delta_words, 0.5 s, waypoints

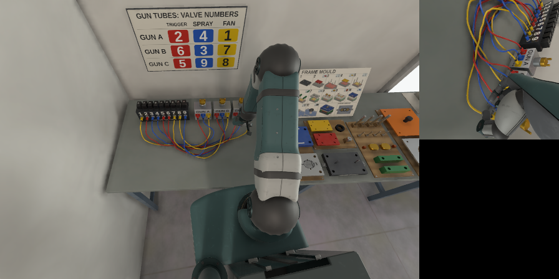R 203 831 591, 60 76 24, -77 48 42, 12, tips 17 28 106, 17 66 108, 6 44 75. Base. Head -10 59. Camera 948, 0 86 51, 100 0 0

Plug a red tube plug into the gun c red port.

R right 38 up 19 near 56 tipnear 1 cw 31 tipleft 12t500500500i500500500m500500500
